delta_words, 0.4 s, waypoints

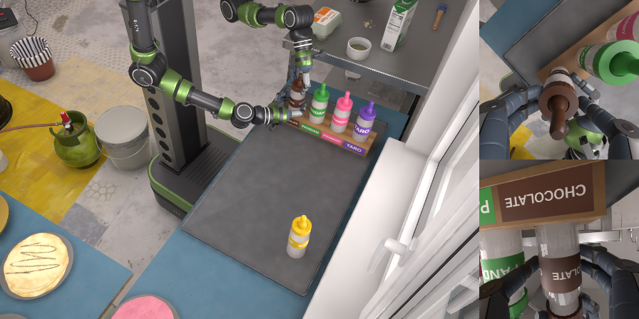R 200 1039 1064, 65 20 73, -75 0 66, 48, tips 0 -32 145, 12 33 146, -12 33 147. L 203 964 1069, 0 100 1, 30 1 -96, 48, tips 0 33 145, 12 -32 147, -12 -32 147. Base. Camera 1137, -1 79 61, 100 1 0

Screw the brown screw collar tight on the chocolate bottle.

R right 0 tipaway 0 close 15t500522494i500480495m500481496 L up 1 cw 56 close 19t500480494i500515496m500515497 B500500500
